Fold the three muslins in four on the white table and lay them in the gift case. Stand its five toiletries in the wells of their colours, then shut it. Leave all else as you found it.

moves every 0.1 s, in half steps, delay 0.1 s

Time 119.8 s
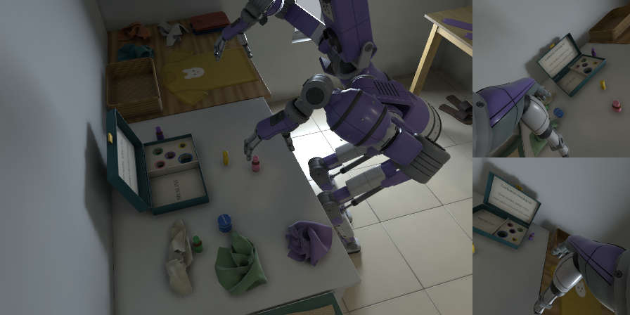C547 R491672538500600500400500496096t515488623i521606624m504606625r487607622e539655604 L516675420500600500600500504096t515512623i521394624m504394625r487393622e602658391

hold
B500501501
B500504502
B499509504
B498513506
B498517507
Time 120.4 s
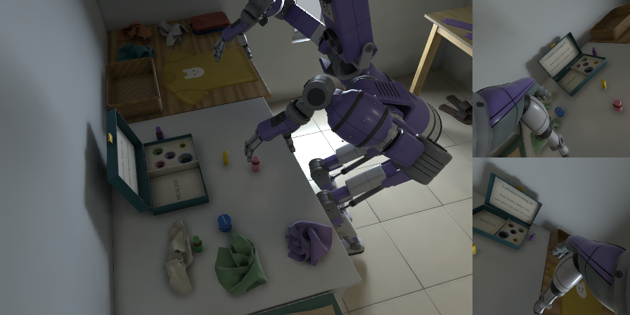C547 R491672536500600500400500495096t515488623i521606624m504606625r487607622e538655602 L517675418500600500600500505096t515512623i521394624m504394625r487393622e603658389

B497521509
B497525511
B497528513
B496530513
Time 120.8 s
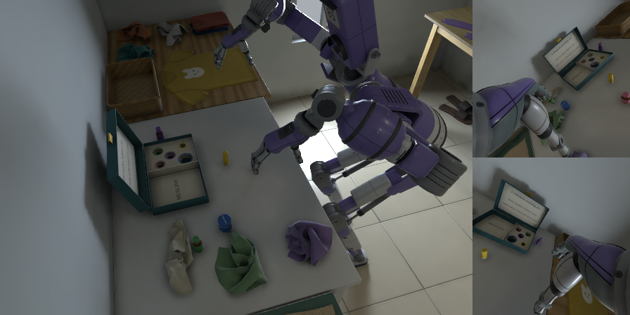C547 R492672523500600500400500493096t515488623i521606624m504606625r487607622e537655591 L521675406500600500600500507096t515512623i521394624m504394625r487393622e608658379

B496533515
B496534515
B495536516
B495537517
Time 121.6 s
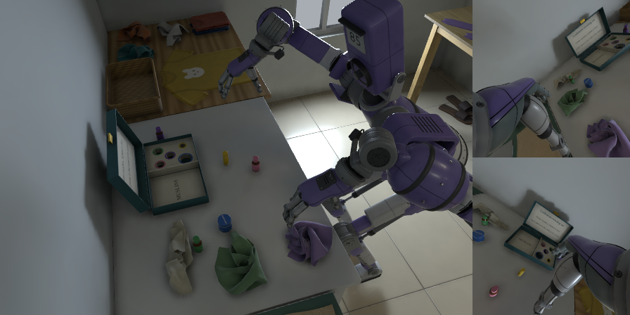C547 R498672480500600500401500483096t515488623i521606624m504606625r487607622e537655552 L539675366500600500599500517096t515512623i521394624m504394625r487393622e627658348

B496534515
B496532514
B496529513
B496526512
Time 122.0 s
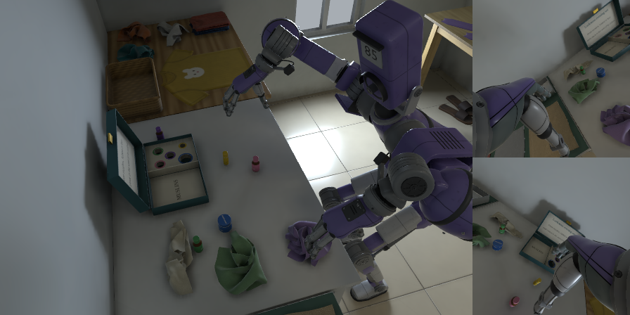C547 R502672459500600500402500478096t515488623i521606624m504606625r487607622e537655533 L548675347500600500598500522096t515512623i521394624m504394625r487393622e638658334

B497522510
B498519509
B499515507
B499511505
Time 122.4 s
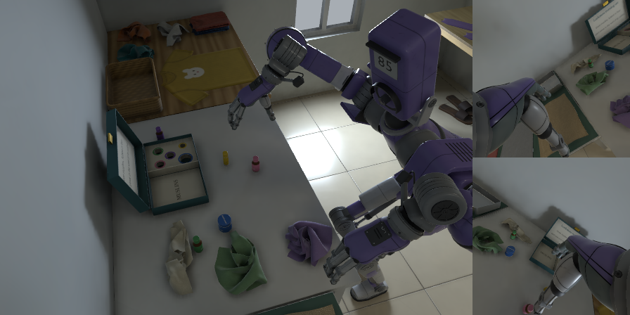C547 R506672445500600500403500475096t515488623i521606624m504606625r487607622e539655520 L556675335500600500597500525096t515512623i521394624m504394625r487393622e645658324

B499507503
hold
hold
hold
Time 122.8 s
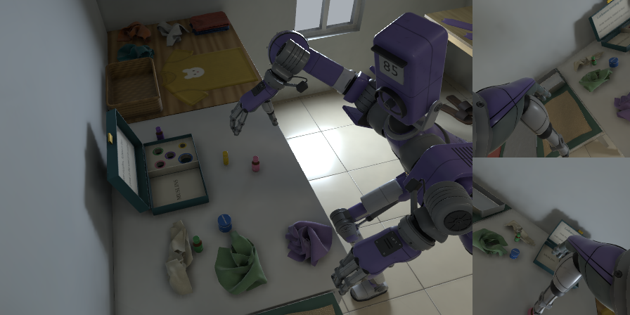C547 R507672440500600500403500474096t515488623i521606624m504606625r487607622e539655516 L558675330500600500597500526096t515512623i521394624m504394625r487393622e648658321

hold
hold
hold
R500490500e498500496 L500490500e502490501
R502476501e494494494 L502476501e505474503
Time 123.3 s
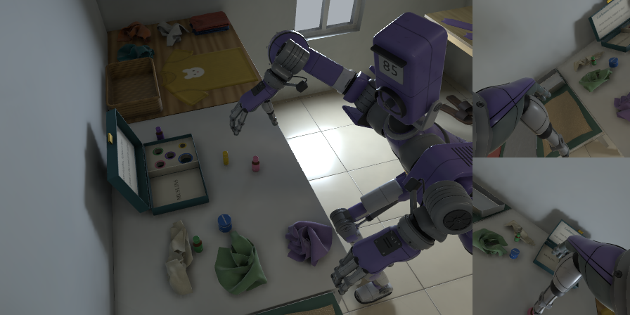C547 R507672441500600500403500474096t515488623i521606624m504606625r487607622e539655516 L558675331500600500597500526096t515512623i521394624m504394625r487393622e648658321

R503462499e495482492 L502464501e507458504
R502452501e497474491 L502454501e507448507
R500448500499500502500e499468490 L500448500499500502500e506444509
R500456500e500468493 L500454500e506450506
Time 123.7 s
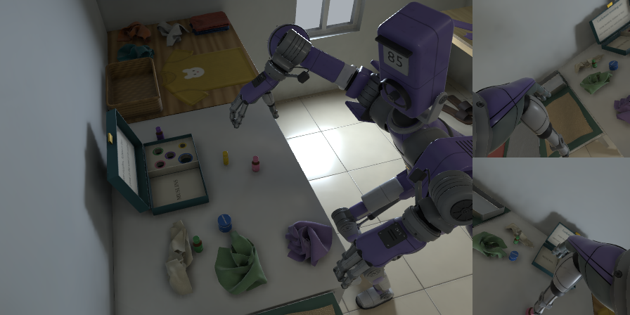C547 R507664441500600500403500474096t515488623i521606624m504606625r487607622e538651514 L558667331500600500597500526096t515512623i521394624m504394625r487393622e649649323

R500458500e502466494 L500456500e504452505
R500460500e502466494 L500460500e504454505
R500460500e503464495 L500460500e504454505
R500462500e503466495 L500462500e502456504
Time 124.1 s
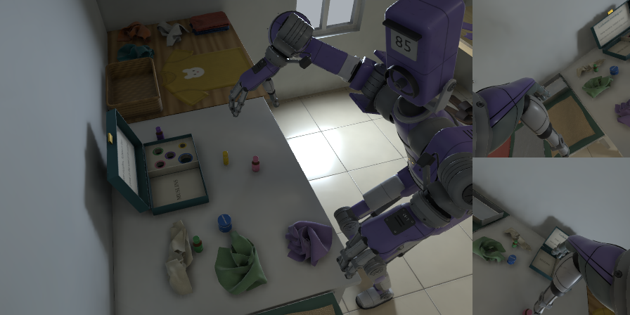C547 R507654441499600499403499474096t515488623i521606624m504606625r487607622e539644512 L558657331499600500597501526096t515512623i521394624m504394625r487393622e650638324

R498462499e502466494 L498462499e502456504
R498464499e502468494 L498464499e502458504
R498464499e500468496 L500464500e502458504
R500474500501500498500e501472498 L500474500501500498500e502462501
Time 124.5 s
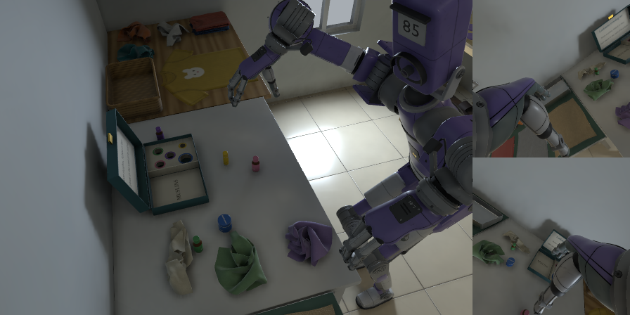C547 R507646441499600499403499474096t515488623i521606624m504606625r487607622e539637512 L558649331499600500597501526096t515512623i521394624m504394625r487393622e651628325

R499488502e500484500 L498486499e501476498
R497500501 L498498499
hold
L500498500
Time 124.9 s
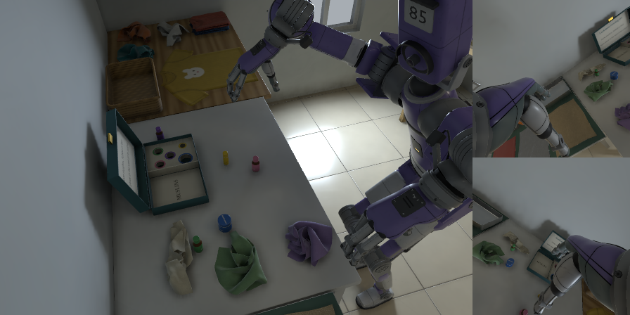C547 R507643441500600500403500474096t515488623i521606624m504606625r487607622e539633511 L558645331500600500597500526096t515512623i521394624m504394625r487393622e651623325

hold
hold
R501500498
R503502495497500498500
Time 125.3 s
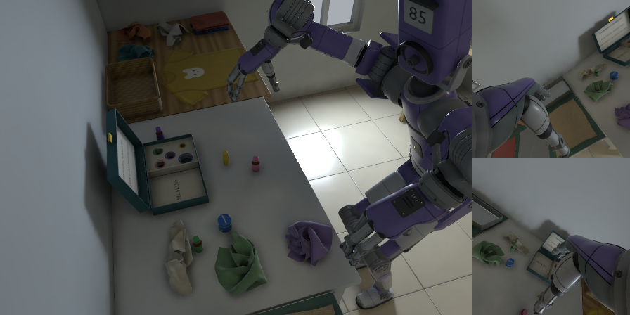C547 R507642441500600500403500474096t515488623i521606624m504606625r487607622e539633511 L558645331500600500597500526096t515512623i521394624m504394625r487393622e651623325

R508508491493498493500
R514514485487498487500
R520516480483498482500e498512506
R526520474477498476500e499514509
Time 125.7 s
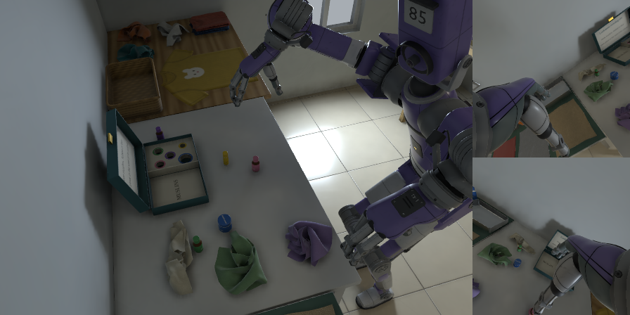C547 R510645438507599493404505473096t515488623i521606624m504606625r487607622e539635512 L558645331500600500597500526096t515512623i521394624m504394625r487393622e651623325

R535522468472498470500e498522511
R543520466469498463500e498524511
R552514464464500456500e499528513
R559508464463504447500e499534516
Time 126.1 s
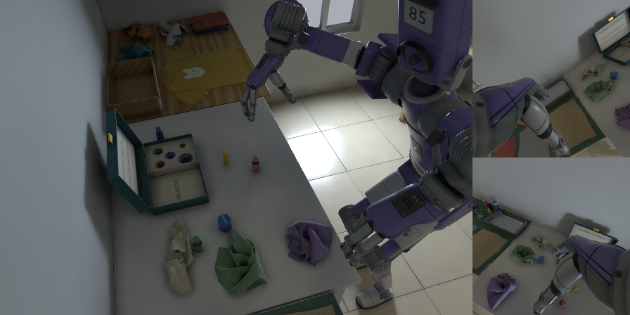C547 R519649430531591473408522469096t515488623i521606624m504606625r487607622e538639514 L558645331500600500597500526096t515512623i521394624m504394625r487393622e651623325

R563500465461506439500e501536517
R564486467460506433500e503538521
R565472473459508423500e505538522
R561458480462512416500
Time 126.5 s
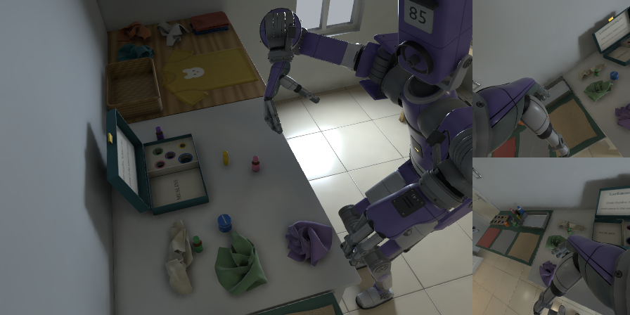C547 R534646421565555448424552461096t515488623i521606624m504606625r487607622e538647517 L558645331500600500597500526096t515512623i521394624m504394625r487393622e651623325

R553444489464514405500
R539430499466514397500e511546526
R521422509471512391500e515540529
R498418518475510384500e515544524
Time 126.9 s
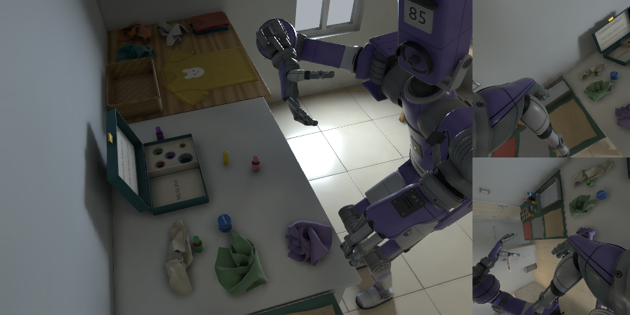C547 R545630419574485434471581449096t515488623i521606624m504606625r487607622e540656523 L558645331500600500597500526096t515512623i521394624m504394625r487393622e651623325

R475420527478508379500e519546526
R453426536481504371500e522544529
R434442543485500372500
R417462547488494368500
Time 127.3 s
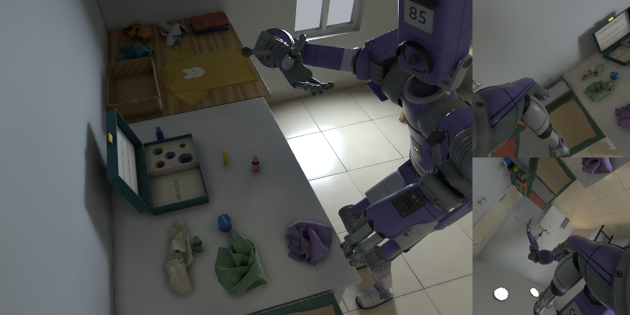C547 R536611426525426438542566438096t515488623i521606624m504606625r487607622e544665529 L558645331500600500597500526096t515512623i521394624m504394625r487393622e651623325

R405484548489490366500
R398508548488486364500
R402530544488482368500
R406552539486480367500e533522531
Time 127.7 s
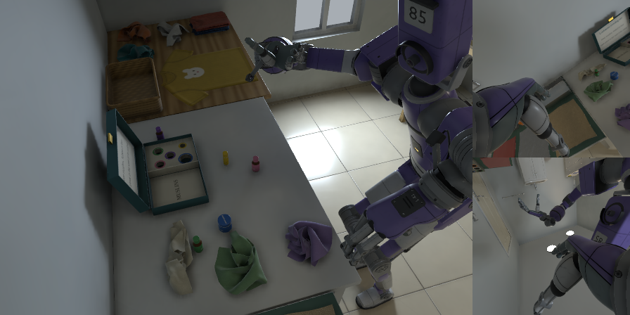C547 R513609436453434442581494441096t515488623i521606624m504606625r487607622e550673535 L558645331500600500597500526096t515512623i521394624m504394625r487393622e651623325

R417572537486478370500e534518529
R433586530486476374500e533520526
R449594524484478378500e531520522
R466598519482480384500e529514521
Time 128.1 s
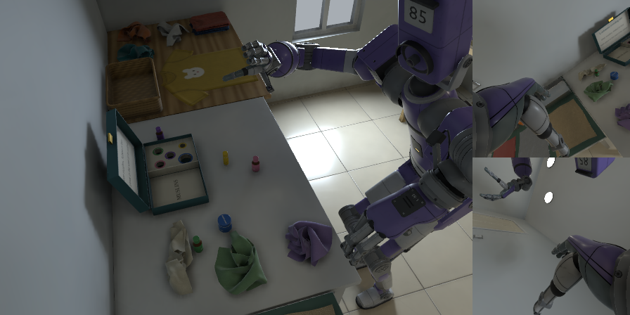C547 R495628443425493434544421458096t515488623i521606624m504606625r487607622e557677541 L558645331500600500597500526096t515512623i521394624m504394625r487393622e651623325

R481604519485480388500e531510522
R490610522485482390500e533506523
R497612527487488391500e533502523
R505610529491494396500e531498522
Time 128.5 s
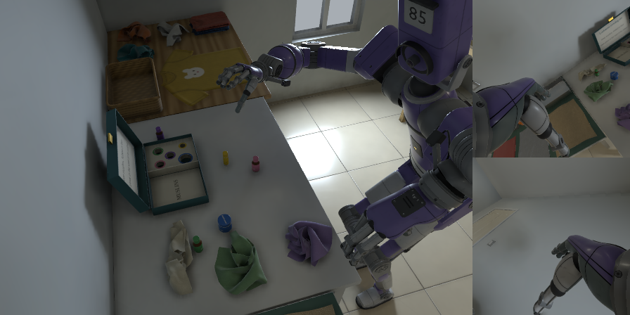C547 R492654447452541423471409470096t515488623i521606624m504606625r487607622e564679546 L558645331500600500597500526096t515512623i521394624m504394625r487393622e651623325

R515602529493496405500e529494521
R523592527493498412500e526490519
R529578526494498420500e522490517
R531564522495498430500e519490515
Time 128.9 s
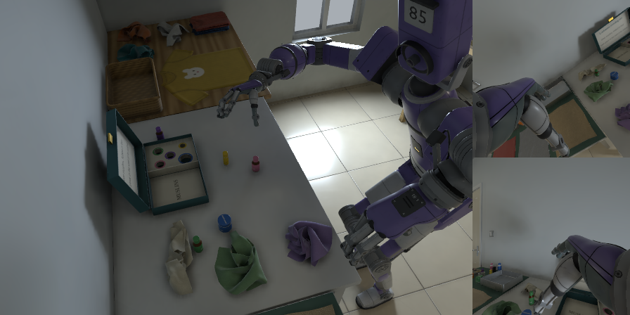C547 R498676453491557418418449473096t515488623i521606624m504606625r487607622e571678551 L558645331500600500597500526096t515512623i521394624m504394625r487393622e651623325

R531552518497500438500e516490513
R531540515499500450500e514490511
R526530512499500461500e508494505
R521520509498500470500
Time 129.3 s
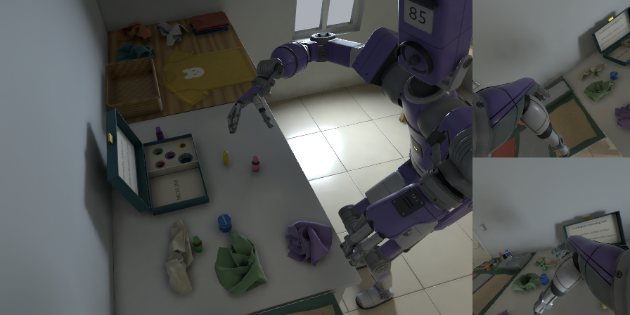C547 R505686457516553417404488474096t515488623i521606624m504606625r487607622e575676554 L558645331500600500597500526096t515512623i521394624m504394625r487393622e651623325

R514514504499500480500
R506506502501500491500
R502502501
hold
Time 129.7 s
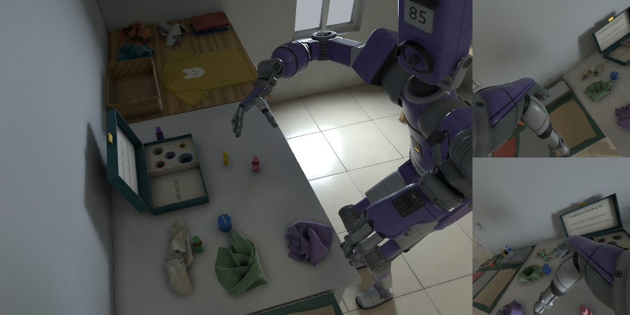C547 R508689458522550416403500474096t515488623i521606624m504606625r487607622e576675555 L558645331500600500597500526096t515512623i521394624m504394625r487393622e651623325

hold
R500500500 L500502500
L502508494
L502522482502500501500
L501540472504498500500e506534487
L503560466506500499500e507544485
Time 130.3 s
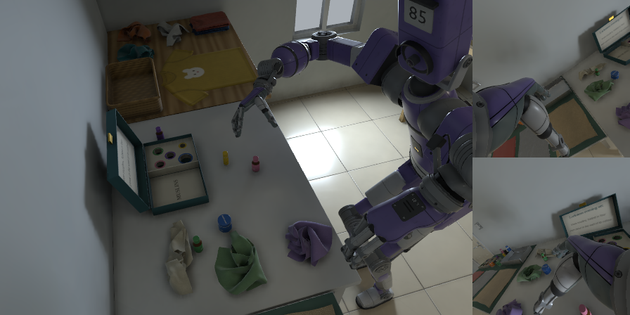C547 R508689458522550416403500474096t515488623i521606624m504606625r487607622e576675555 L558647329500600500597500526096t515512623i521394624m504394625r487393622e651626324

L501578465504502498500e506562480
L494598472507506497500e498578477
L485614486507510497500e490586479
L476628504507516497500e480600480
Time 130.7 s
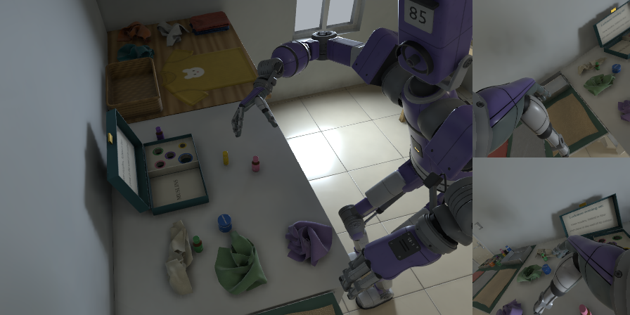C547 R508689458522550416403500474096t515488623i521606624m504606625r487607622e576675555 L558664322501600505597498524096t515512623i521394624m504394625r487393622e652639319

L465630528505522496500e468602484
L455628554502528497500e455598492
L449618579500534500500e445592500
L444610602499538502500e434588507
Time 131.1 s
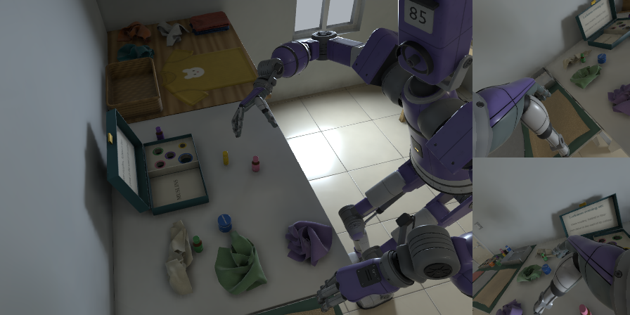C547 R508689458522550417403500474096t515488623i521606624m504606625r487607622e576675555 L551692328505600509600495508096t515512623i521394624m504394625r487393622e645661316

L446590613498540503500e428572513
L450574618497540505500e430562517
L458556613496538507500e432550520
L468540605495536508500e438538522
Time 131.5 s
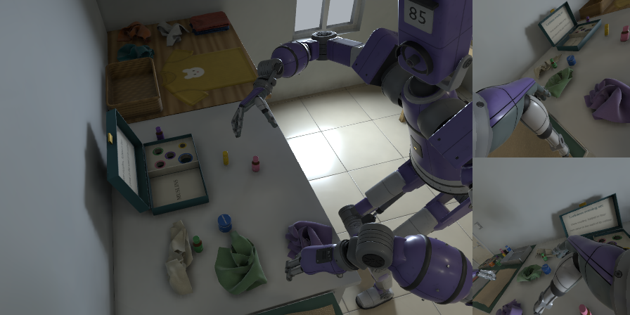C547 R508689458522550417403500474096t515488623i521606624m504606625r487607622e576675555 L539713352505600506597496478096t515512623i521394624m504394625r487393622e629678319

L476530589495530508500e450526518
L484520568496522507500e461518516
L492510542498514503500e477510509
L495504518499508502500
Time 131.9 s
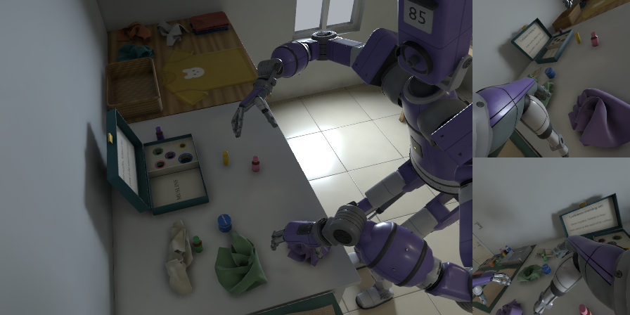C547 R508689458522550417403500474096t515488623i521606624m504606625r487607622e576675555 L533721371501600500590499456096t515512623i521394624m504394625r487393622e617685323

L500502504
hold
hold
Lm500501500r500501500
L500504500t500494501i500506501m500506500r500506500
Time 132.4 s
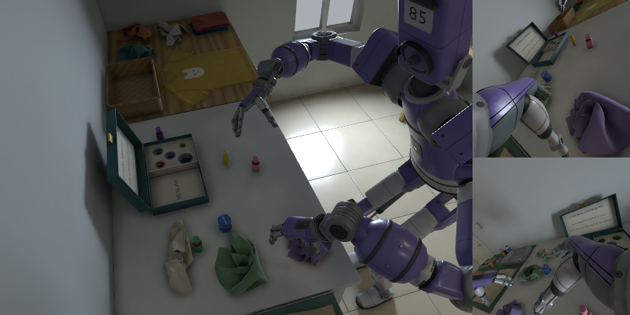C547 R508689458522550416403500474096t515488623i521606624m504606625r487607622e576675555 L532721374500600500588500453096t515512623i521394624m504394625r487393622e616685324

L500510500t500489501i500511501m500512500r500512500
L502512501t500488501i500512501m500512500r500512500
L502512501t500487500i500512500m500512500r500512500
L502510501500498500500t500488500i500511500m500512500r500512500
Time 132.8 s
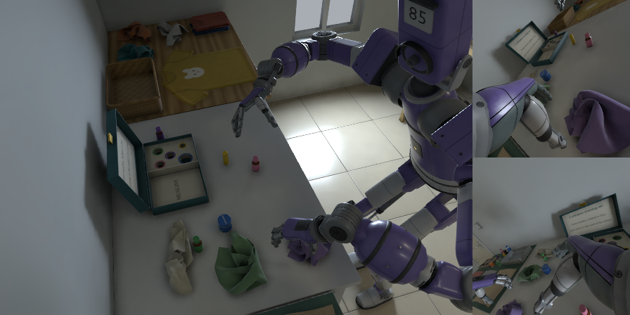C547 R508689458522550417403500474096t515488623i521606624m504606625r487607622e576675555 L533723374500600500588500453078t515500624i521407626m504407625r488406622e616686324

L503510499t500488500i500510500m500512500r500512500
L502510501t500488500i500511500m500512500r500512500
L502512501t500489500i500512500m500512500r500512500
L502512501t500491500i500512500m500512500r500512500
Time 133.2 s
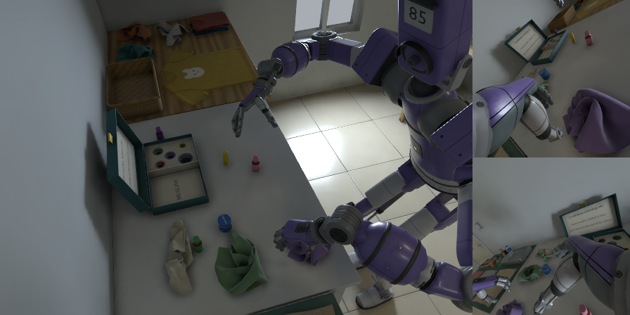C547 R508689458522550417403500474096t515488623i521606624m504606625r487607622e576675555 L533725374500600500589500454047t515484624i521422626m504422625r488422622e617687324

L500510500t500491500i500506500m500505500r500505500
L500510500t500497500i500505500m500504500r500504500
L502510501t500497500
L502512501t500498499i500504499
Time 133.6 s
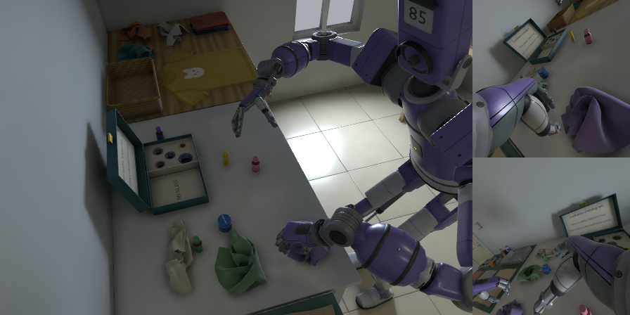C547 R508689458522550417403500474096t515488623i521606624m504606625r487607622e576675555 L533728374500600500589500454030t515476625i521432626m504431625r488431622e617687324

L502512501t500491498i500506498m500504499
L502510501t500499500i500499500m500501500
L502510501
L502510501500498500500i500497501
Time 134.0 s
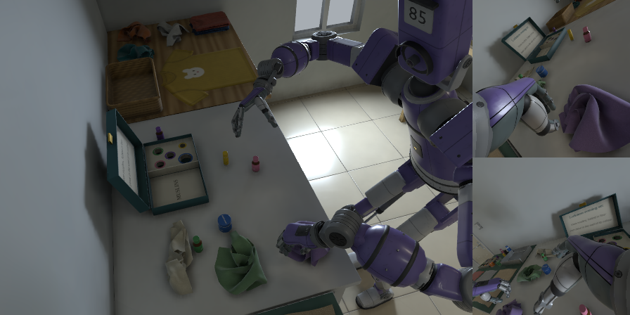C547 R508689458522550417403500474096t515488623i521606624m504606625r487607622e576675555 L533730374500600500589500454022t515472624i521434625m504434625r488432622e618688325

L502510501m500499500
L502510501
L502512501
L501512498
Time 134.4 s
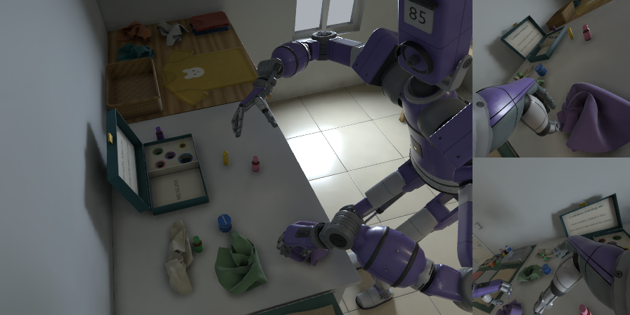C547 R508689458522550416403500474096t515488623i521606624m504606625r487607622e576675555 L534732375500600500589500454026t515474624i521433625m504433625r488432622e618689325

L501510498
L502510501
L502510501
L500506500
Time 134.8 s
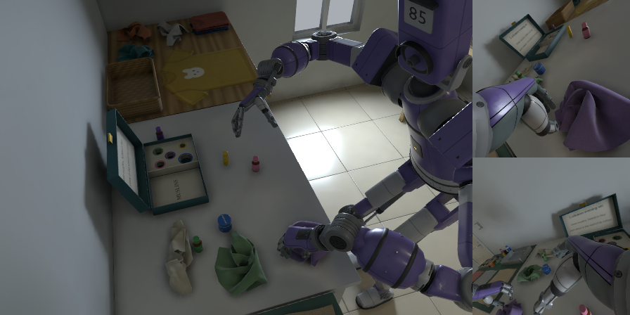C547 R508689458522550417403500474096t515488623i521606624m504606625r487607622e576675555 L534735375500600500589500454026t515474624i521433625m504433625r488432622e619690325

hold
hold
L497508501501500503500
L496516502501500506500
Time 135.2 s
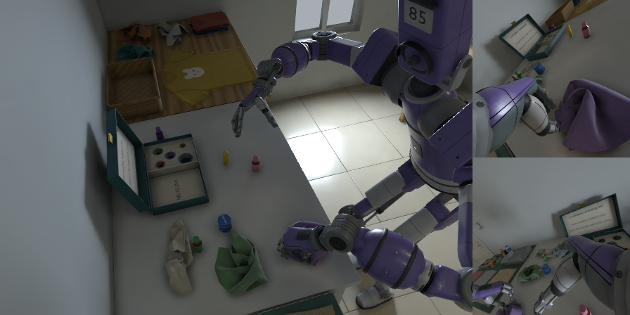C547 R508689458522550417403500474096t515488623i521606624m504606625r487607622e576675555 L534735375500600500589500454026t515474624i521433625m504433625r488432622e619690325

L496518502504500505500
L497516501504500505500
L499514502
L500512500
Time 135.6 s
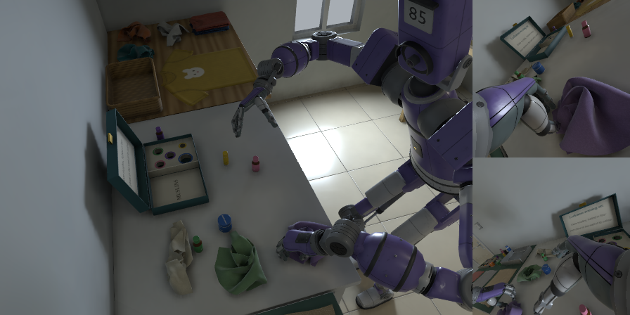C547 R508689458522550417403500474096t515488623i521606624m504606625r487607622e576675555 L533739375496600502589504454026t515474624i521433625m504433625r488432622e621692326

L500512500
L500510500
L501512498
L501514498
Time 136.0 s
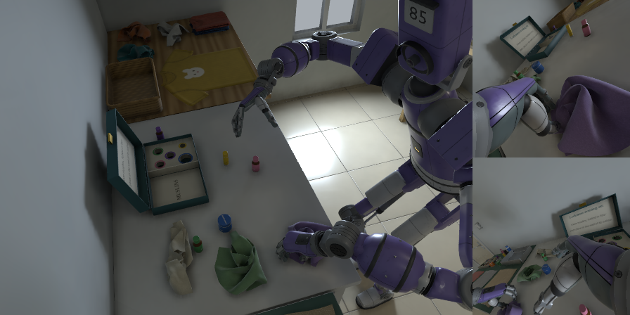C547 R508689458522550416403500474096t515488623i521606624m504606625r487607622e576675555 L533740375496600502589505455026t515474624i521433625m504433625r488432622e621692326

L503514499
hold
hold
L501510498
L501506498
hold
Lt499501501
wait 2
Lt499498500i500503500m500503500r500503500
L501506498t500495500i500505500m500505500r500505500
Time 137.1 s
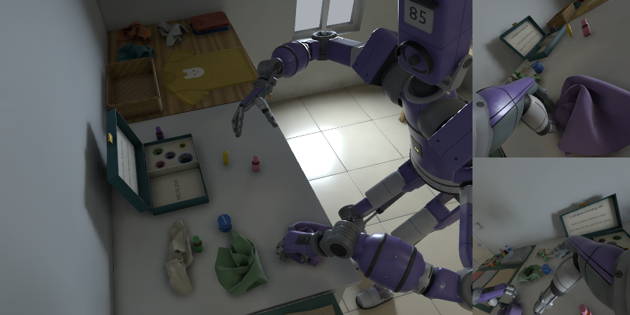C547 R508689458522550416403500474096t515488623i521606624m504606625r487607622e576675555 L533740375496600502589504455025t515473625i521433625m504433625r488432622e621692326

Li500505500m500505500r500505500
Lt500495500i500506500m500505500r500505500
Lt500496500i500506500m500505500r500505500
Lt500496500i500506500m500505500r500505500
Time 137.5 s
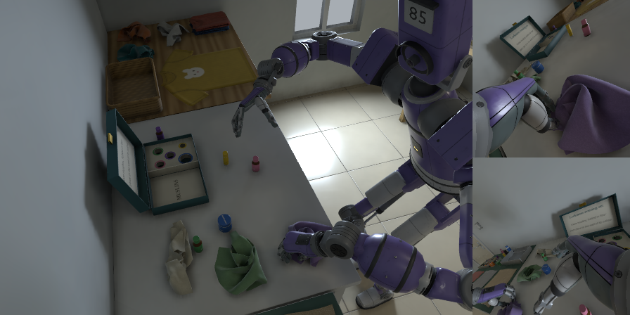C547 R508689458522550416403500474096t515488623i521606624m504606625r487607622e576675555 L533740375496600502589504455013t515467624i521440626m504439625r488439622e621692326

Lt500496500i500506500m500505500r500505500
Lt500496500i500506500m500505500r500505500
Lt500496500i500506499m500505500r500505500
Lt500496500i500507499m500505500r500506500
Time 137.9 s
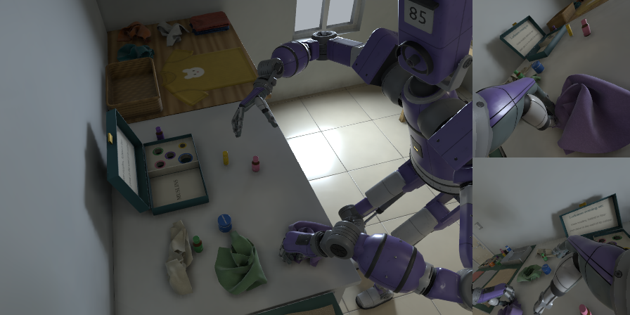C547 R508689458522550416403500474096t515488623i521606624m504606625r487607622e576675555 L533740375496600502589504455001t515462624i521447626m504446626r488445622e621692326

Lt500496500m500505500r500506500
Lt500495500m500506500r500505500
Lt500494500
Lt501494499
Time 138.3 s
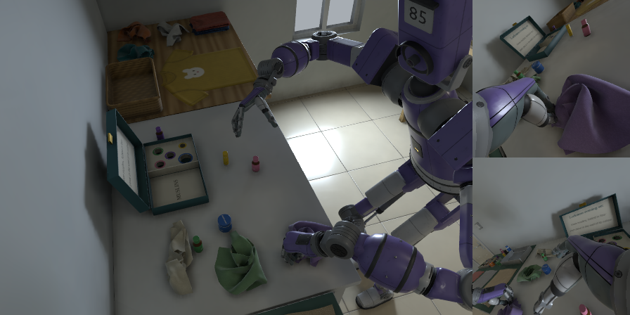C547 R508689458522550416403500474096t515488623i521606624m504606625r487607622e576675555 L533740375496600502589505455000t514460625i521451625m504452626r487452622e621692326

Lt501491497i499503499m500503498
Lt503478491i498512495m501507496
Lt505467483i498520491m501510494
Lt506464480i498522489m501511494
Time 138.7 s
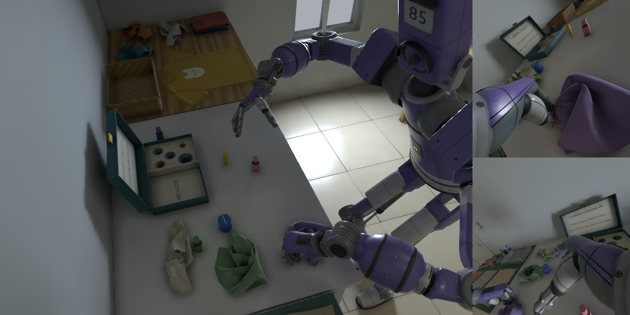C547 R508689458522550416403500474096t515488623i521606624m504606625r487607622e576675555 L533741375496600502589505455000t514456624i520450626m504453625r487453622e621692326

Lm500511493
hold
Lt505467481m500510494
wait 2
L501492503
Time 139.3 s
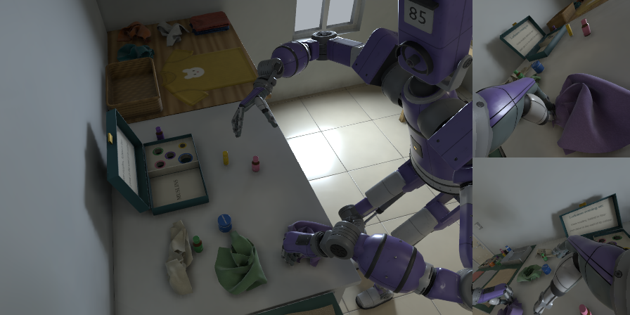C547 R508689458522550416403500474096t515488623i521606624m504606625r487607622e576675555 L533741375496600502589505455000t514454623i522450626m505454625r487453622e621692326

L501478506
L501472506
L501470506
L502470504
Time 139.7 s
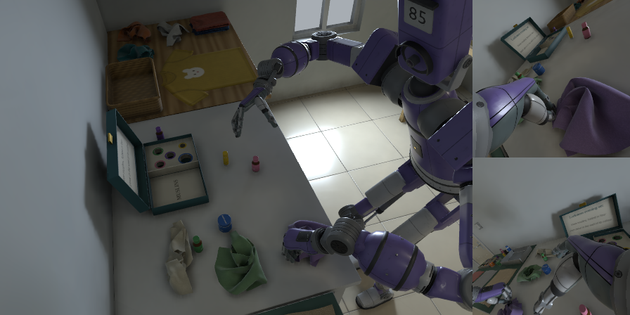C547 R508689458522550416403500474096t515488623i521606624m504606625r487607622e576675555 L533737376496600502589504455000t514454623i522450626m505454625r487453622e621691325

L502470504
L501472506
L501474506
L501484506
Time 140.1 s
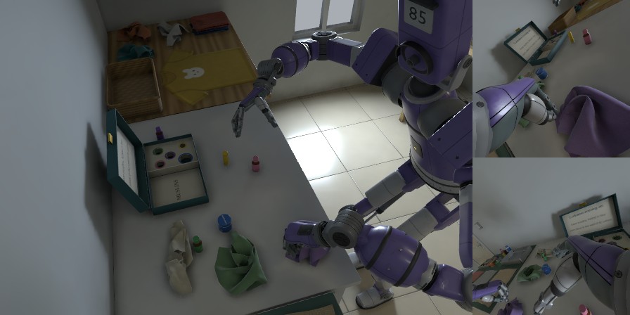C547 R508689458522550416403500474096t515488623i521606624m504606625r487607622e576675555 L534731377496600502589504455000t514454623i522450626m505454625r487453622e620690325

Lt500504501i499500500m499495501r500496500
Li500499500
Lt500503500
Lt500499499i500502499m499498500
